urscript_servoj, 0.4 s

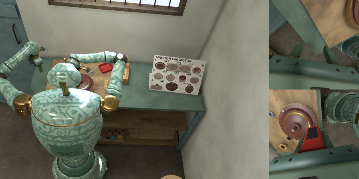R joints 116 18 -94 113 -107 102 -29, 378 -21 233, 1 0 -100, -100 -3 -1, 42. L joints 85 47 -63 96 132 -136 47, 520 272 202, 1 0 -100, -76 -65 -1, 62. Torso joints 295. Base. Camera -710 -195 1547, 60 -14 -79, -8 -99 11
servoj([2.0191, 0.3121, -1.6439, 1.9766, -1.8709, 1.7858, -0.5133]) # right
rq_move(158) # right
servoj([1.4775, 0.8122, -1.1010, 1.6752, 2.3093, -2.3729, 0.8284]) # left
rq_move(111) # left
set_torso([0.295])
set_base([0.000, 0.000, 0.0000])

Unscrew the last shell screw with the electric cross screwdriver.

servoj([2.0064, 0.3164, -1.6519, 1.9826, -1.8802, 1.7738, -0.5079]) # right
rq_move(181) # right
servoj([1.4797, 0.8105, -1.1015, 1.6711, 2.3105, -2.3745, 0.8275]) # left
set_base([0.000, 0.000, -0.0001])
